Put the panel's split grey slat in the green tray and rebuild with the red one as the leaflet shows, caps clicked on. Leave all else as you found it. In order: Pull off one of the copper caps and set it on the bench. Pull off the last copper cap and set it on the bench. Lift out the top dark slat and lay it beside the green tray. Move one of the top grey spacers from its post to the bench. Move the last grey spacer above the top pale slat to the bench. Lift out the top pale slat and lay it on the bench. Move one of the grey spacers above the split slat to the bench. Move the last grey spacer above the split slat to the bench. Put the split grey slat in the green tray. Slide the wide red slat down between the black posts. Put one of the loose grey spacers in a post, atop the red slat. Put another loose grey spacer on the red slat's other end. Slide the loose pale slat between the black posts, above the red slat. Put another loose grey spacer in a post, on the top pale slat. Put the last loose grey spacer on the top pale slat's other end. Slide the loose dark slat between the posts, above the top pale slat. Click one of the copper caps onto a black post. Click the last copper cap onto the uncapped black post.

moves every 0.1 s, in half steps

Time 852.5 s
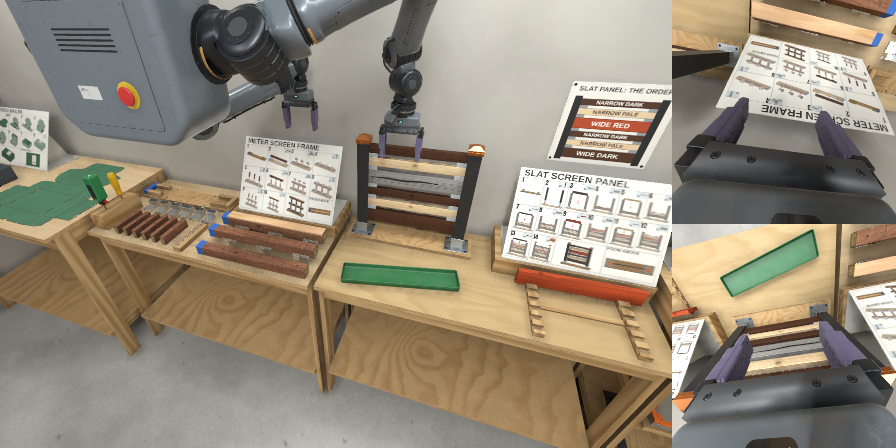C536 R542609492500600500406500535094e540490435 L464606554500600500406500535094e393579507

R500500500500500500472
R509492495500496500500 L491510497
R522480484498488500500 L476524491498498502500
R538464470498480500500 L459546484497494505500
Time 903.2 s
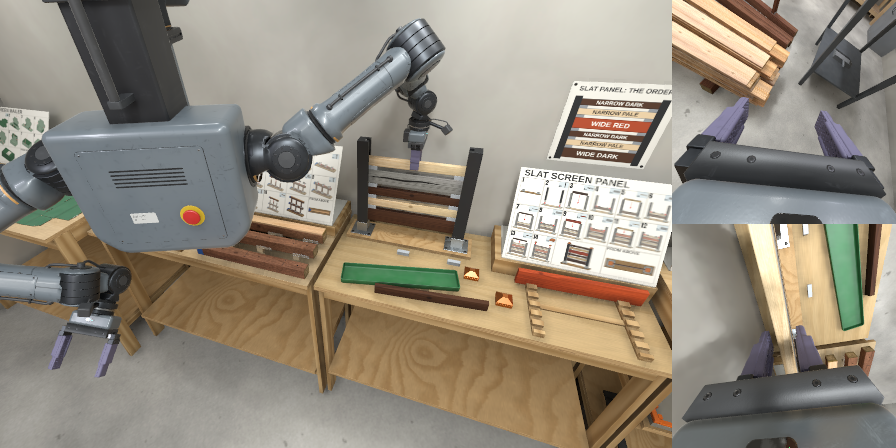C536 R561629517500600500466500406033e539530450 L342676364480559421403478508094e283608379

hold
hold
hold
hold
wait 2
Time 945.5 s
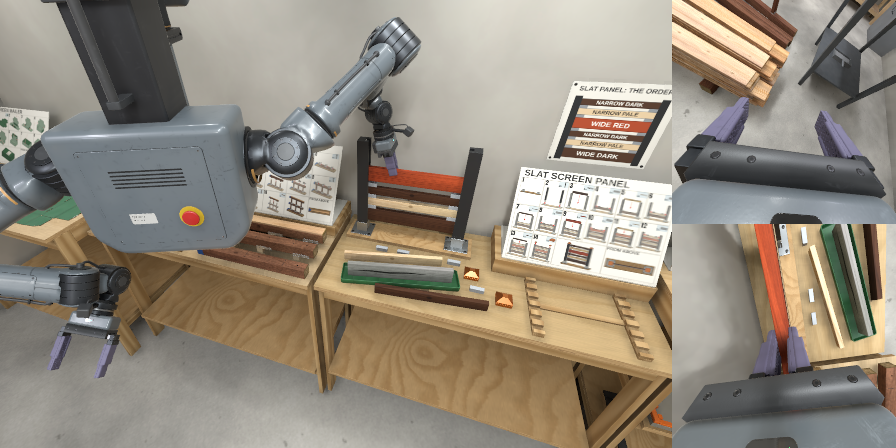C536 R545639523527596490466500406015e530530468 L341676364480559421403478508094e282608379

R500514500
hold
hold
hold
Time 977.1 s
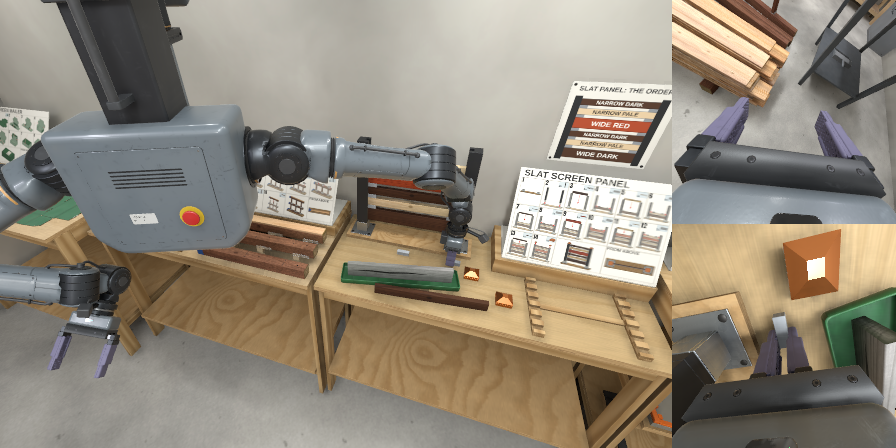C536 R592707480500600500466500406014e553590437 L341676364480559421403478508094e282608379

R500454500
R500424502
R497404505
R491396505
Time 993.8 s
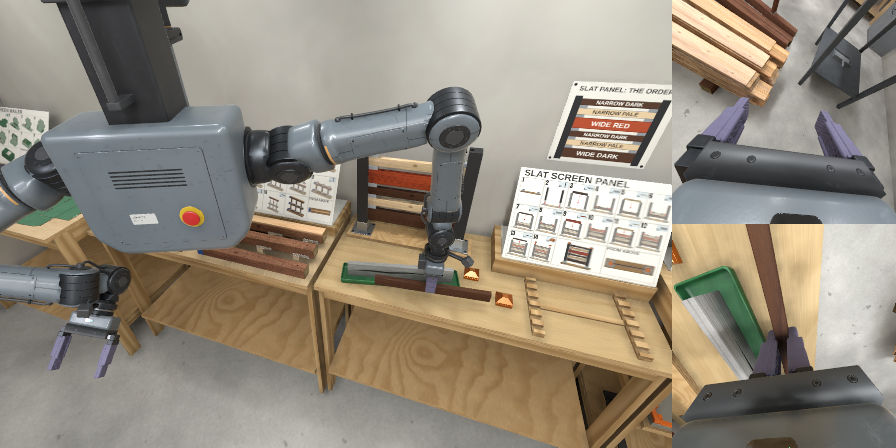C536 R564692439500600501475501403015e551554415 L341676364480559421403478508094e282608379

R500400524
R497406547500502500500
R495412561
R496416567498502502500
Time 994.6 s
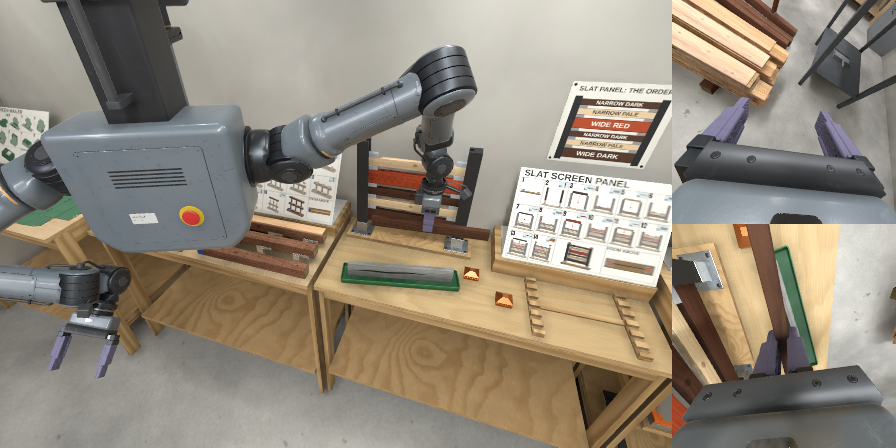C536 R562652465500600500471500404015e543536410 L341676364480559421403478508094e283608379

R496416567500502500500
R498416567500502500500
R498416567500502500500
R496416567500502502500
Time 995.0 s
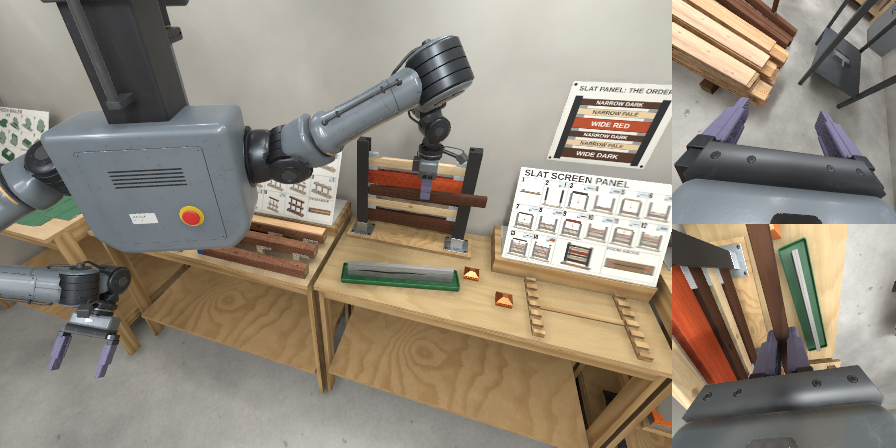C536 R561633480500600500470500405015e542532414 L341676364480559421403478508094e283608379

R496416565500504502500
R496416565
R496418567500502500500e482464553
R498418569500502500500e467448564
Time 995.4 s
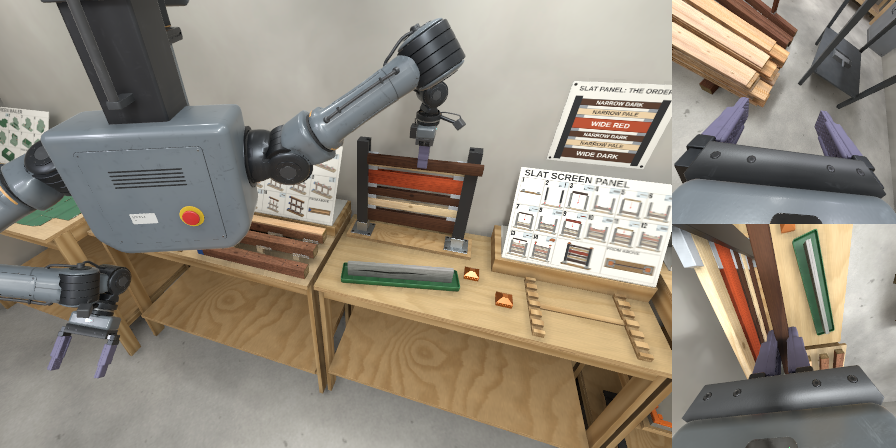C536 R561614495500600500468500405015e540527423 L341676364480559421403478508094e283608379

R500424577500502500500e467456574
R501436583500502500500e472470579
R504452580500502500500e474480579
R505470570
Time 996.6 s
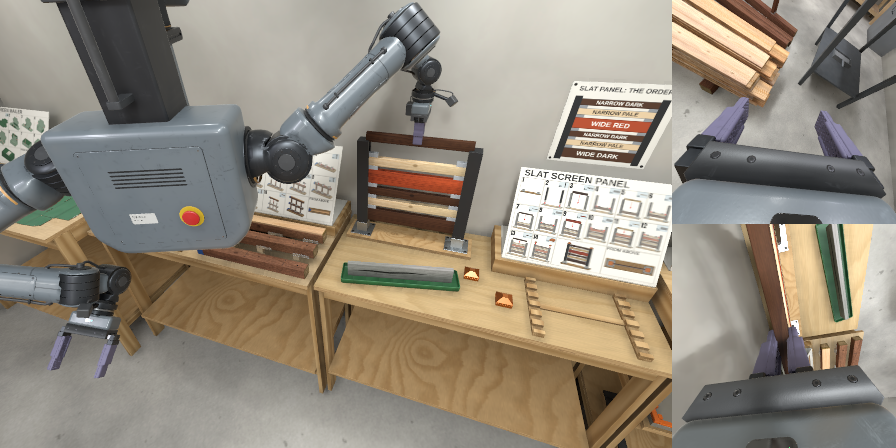C536 R561608517499600500465500406015e534522447 L341676364480559421403478508094e283608379

hold
hold
R500512500
R500526500
R500534500
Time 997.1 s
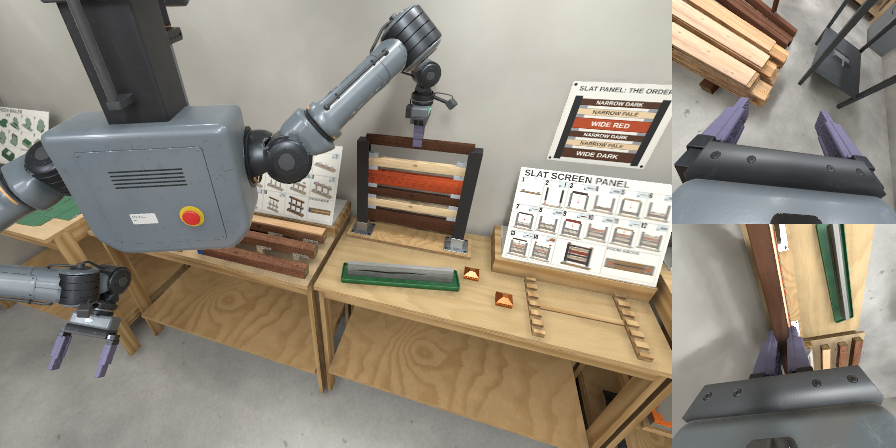C536 R561611517499600500465500406015e535524447 L341676364480559421403478508094e283608379

R502536500
R502530500
R500518500500500498519
R500508500
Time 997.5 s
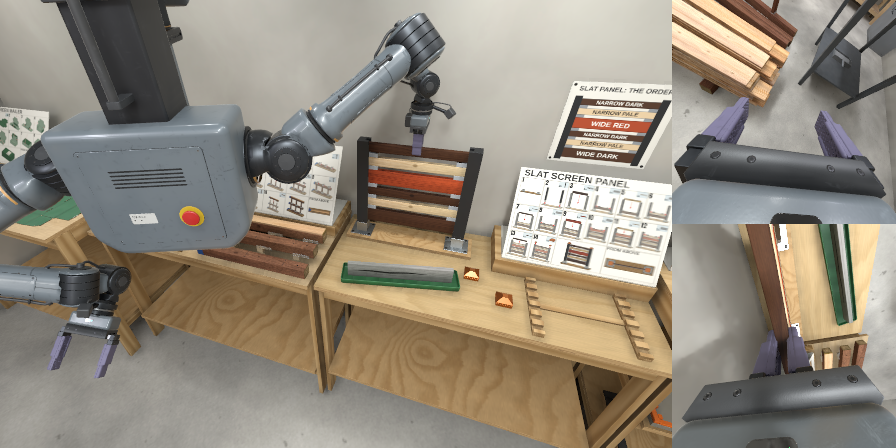C536 R561617517500600500465500406015e537527447 L341676364480559421403478508094e283608379

hold
hold
hold
hold
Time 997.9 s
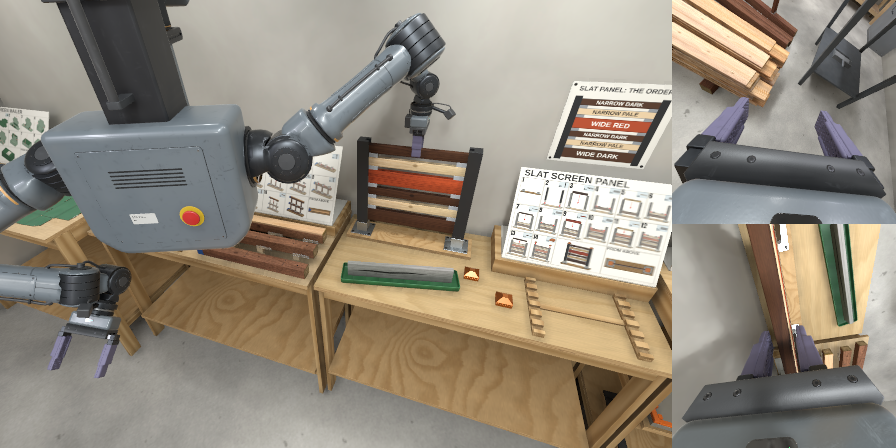C536 R561617517500600500465500406034e537527447 L342676364480559421403478508094e283608379

hold
hold
R500478500
R500458498500500500532
R500450488
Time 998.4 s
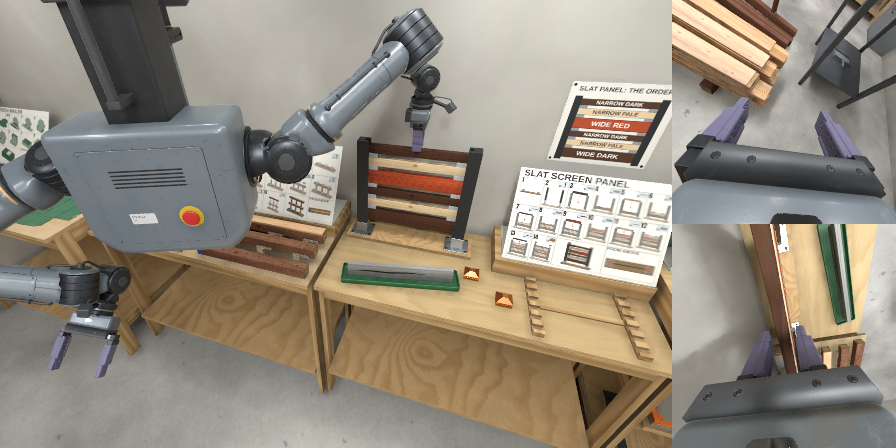C536 R561611516500600500465500406034e536525447 L341676364480559421403478508094e283608379

R499454470
R497476440
R501502413
R513534411e516512421
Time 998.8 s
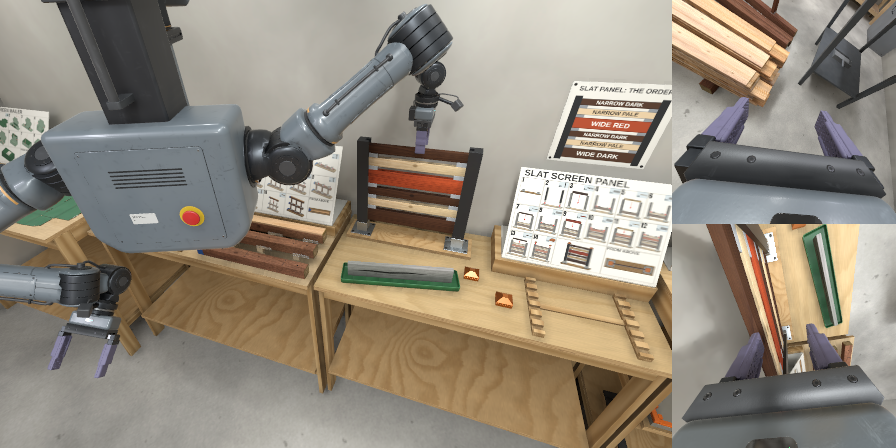C536 R562608502500600501465501406066e537522433 L341676364480559421403478508094e283608379

R527558425
R538576444
R546588459
R549592464
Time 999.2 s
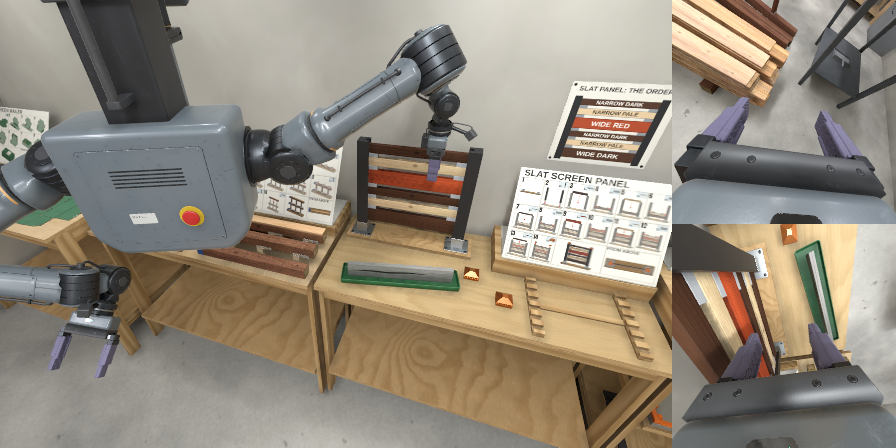C536 R571626490500600500465500406066e542529425 L342676364480559421403478508094e283608379

R549592466
R549592466500500500500
R549590464
R549590464
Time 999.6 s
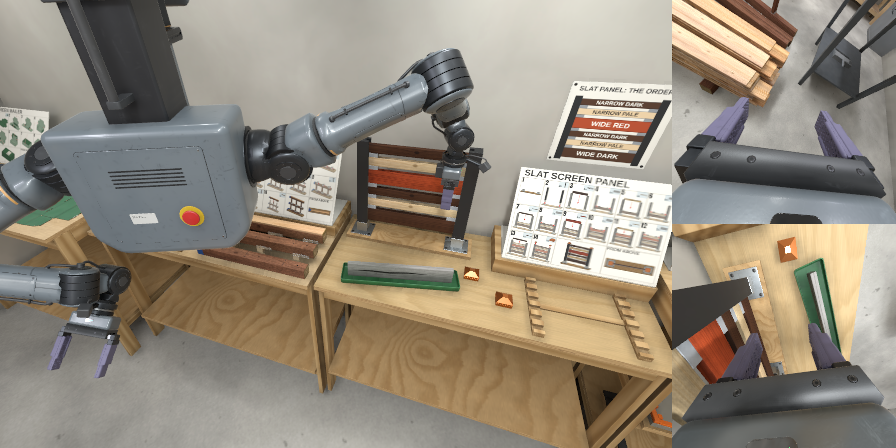C536 R582647482499600500466500406066e547539425 L342676364480559421403478508094e283608379

R549592464
R549592464
R549590466
R549590466
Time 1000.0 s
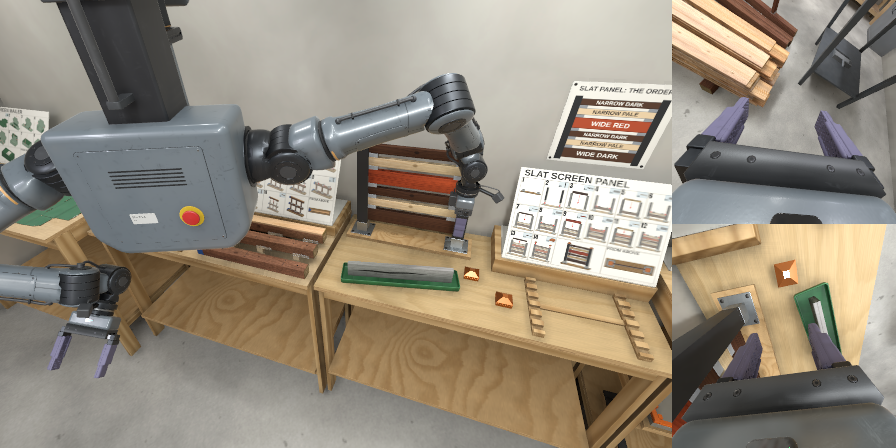C536 R593667474499600500466500406066e551551428 L342676364480559421403478508094e283608379

R549592464
R549590466
R548586468
R537568474
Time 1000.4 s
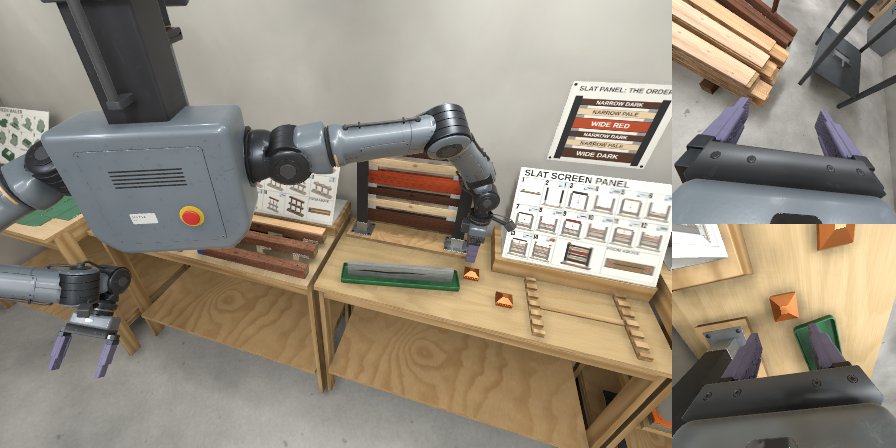C536 R603687466499600500466500406066e554567432 L342676364480559421403478508094e283608379

R526546482
R515524492
hold
hold
hold
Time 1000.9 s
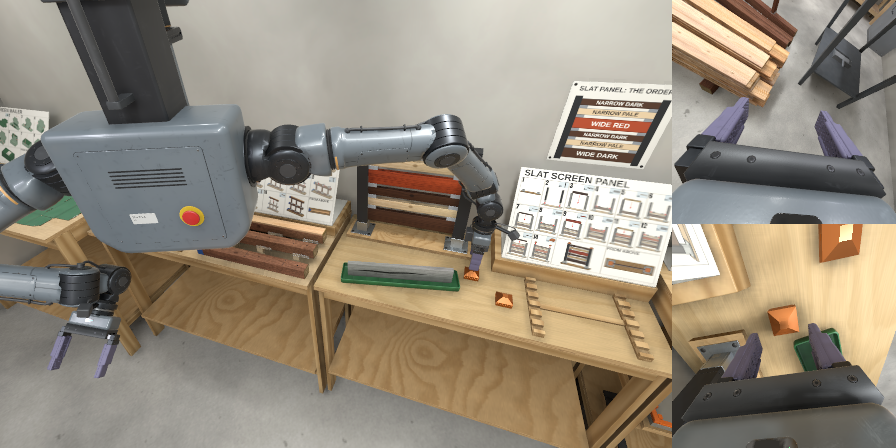C536 R606692465500600500466500406066e555573434 L341676364480559421403478508094e283608379

R500514500
R500532500
R498550500
R500558500
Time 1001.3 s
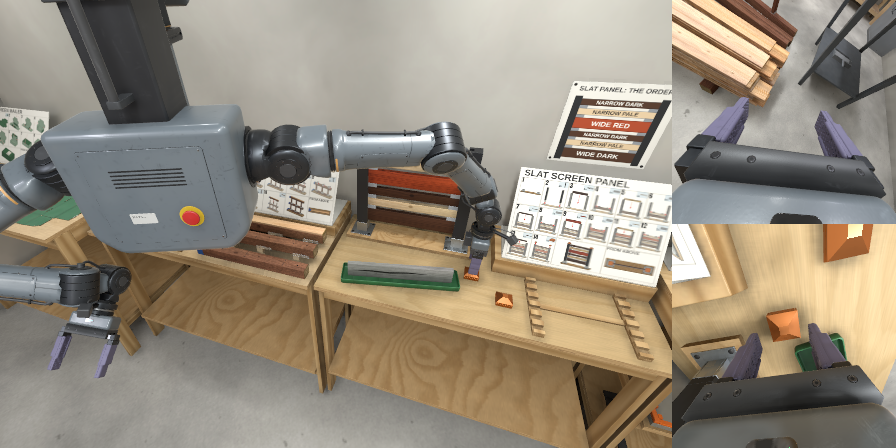C536 R606698465500600500466500406066e555579435 L342676364480559421403478508094e283608379

R500552500
R500536502
R500518502
hold
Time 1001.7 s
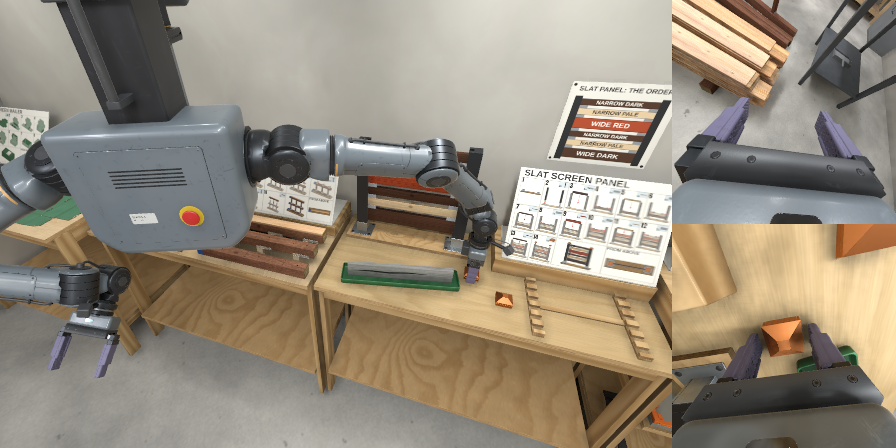C536 R605707465499600500466500406066e554587437 L341676364480559421403478508094e283608379

hold
R502498500500500500472
hold
hold
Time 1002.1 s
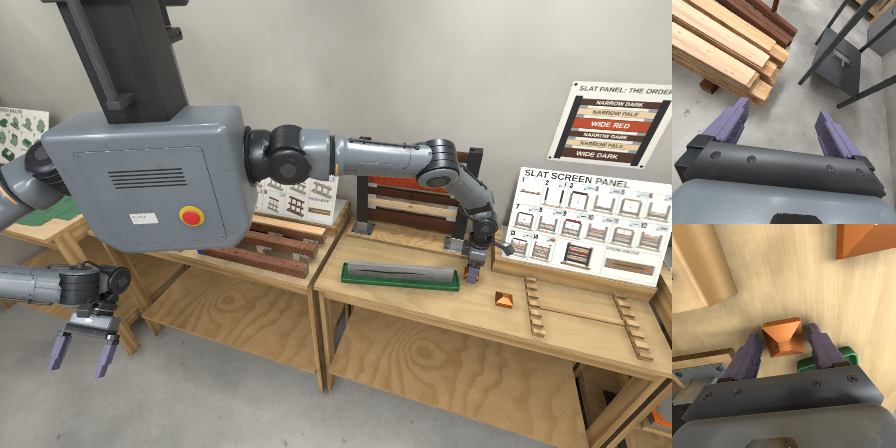C536 R606706465500600500466500406061e554587437 L341676364480559421403478508094e283608379

hold
hold
hold
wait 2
R500480500
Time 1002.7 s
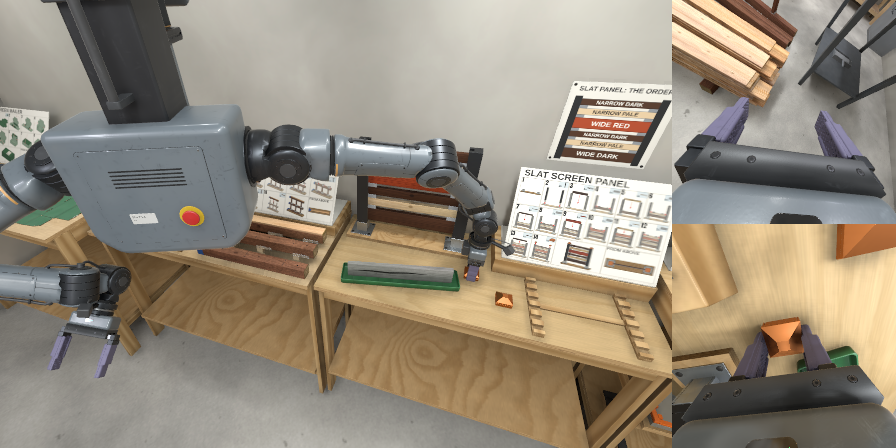C536 R606706465500600500466500406046e554587437 L342676364480559421403478508094e283608379

R498458500
R493430505
R481412511
R465410522
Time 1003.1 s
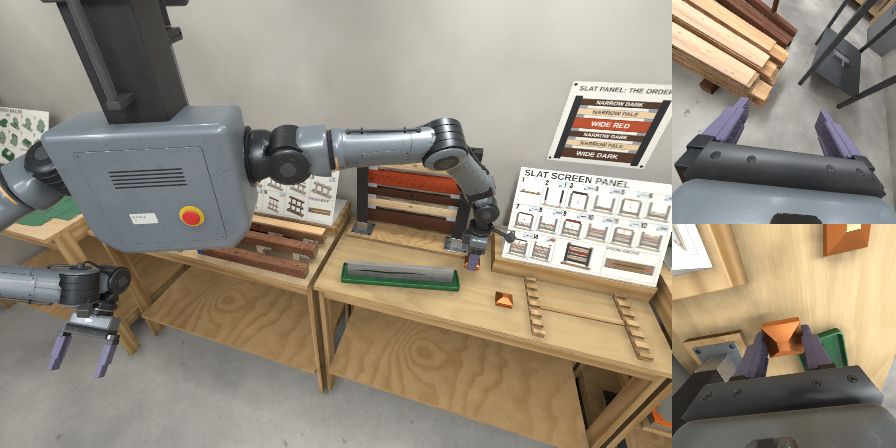C536 R604692466500600500466500406046e555572434 L342676364480559421403478508094e283608379

R450416532
R441420535
R441422535
R441422537
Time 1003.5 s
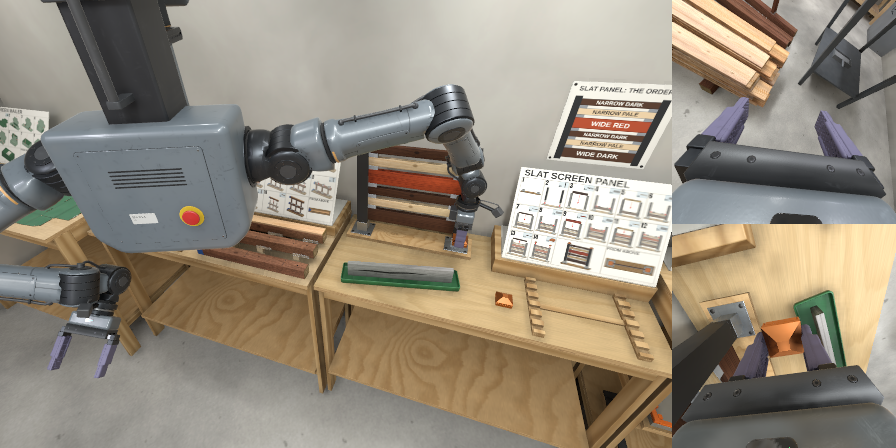C536 R591674473500600500466500406046e553555430 L341676364480559421403478508094e283608379

R441422539
R441422537
R439422538
R439422538
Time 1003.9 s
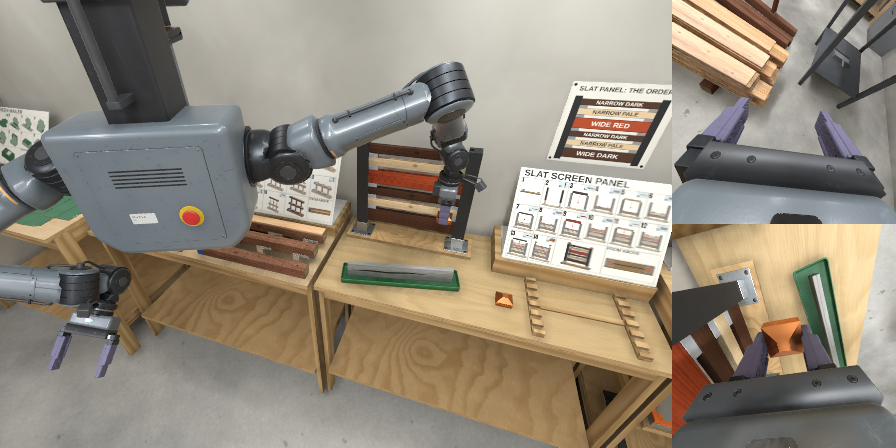C536 R580658481500600500466500406046e549544426 L341676364480559421403478508094e283608379

R441422537
R441422537
R441422537
R441422537
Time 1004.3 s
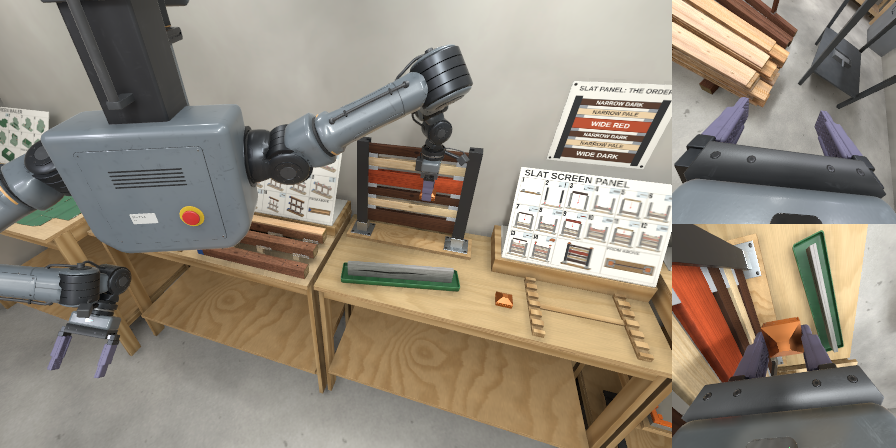C536 R565639490500600500466500406046e546537425 L341676364480559421403478508094e283608379

R441422537
R441424537
R441424539500500500500e477462520
R438428544e468448531
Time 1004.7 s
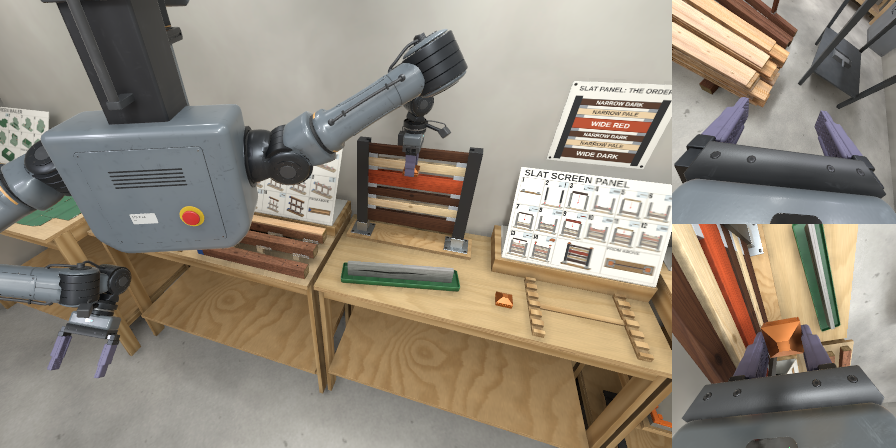C536 R552621498501600500465501406046e542530427 L342676364480559421403478508094e282608379

R437434550e469456537
R436444558e475468546
R435454565
R434464571
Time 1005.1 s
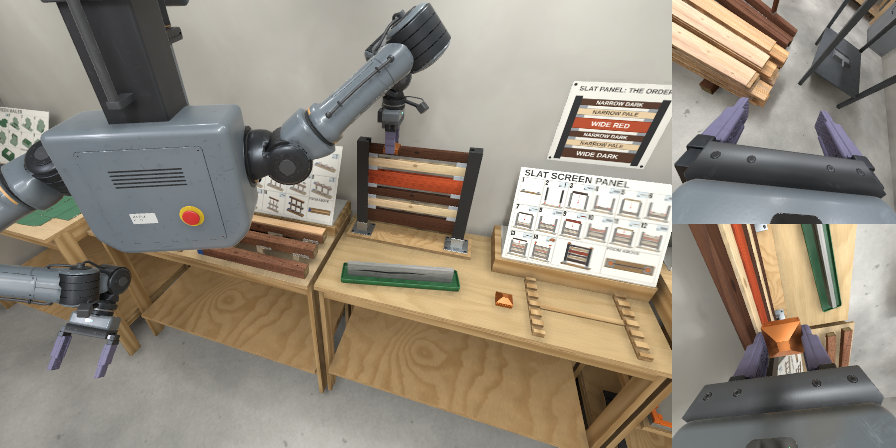C536 R539609509501600500465500406046e535521437 L342676364480559421403478508094e283607379

R435474577
R437480578e469488574
R441484574
R454494556
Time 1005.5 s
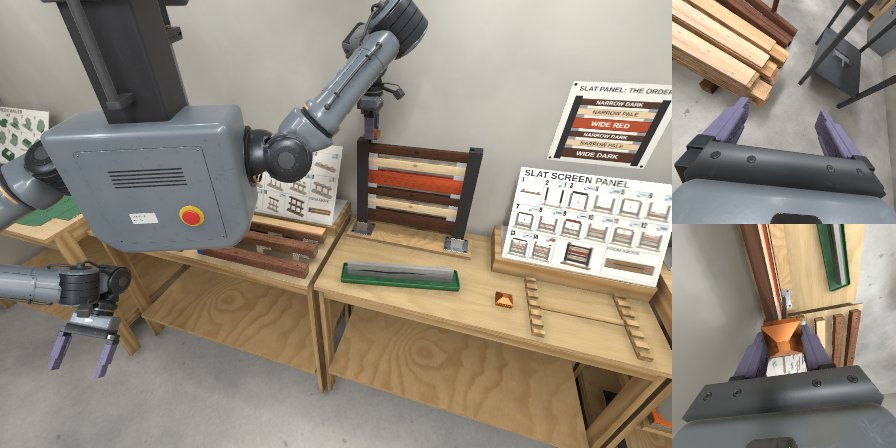C536 R524604526500600500465500406046e528518453 L341676364480559421403478508094e283607379

R471506535
R488518516
R497526505
R500528500
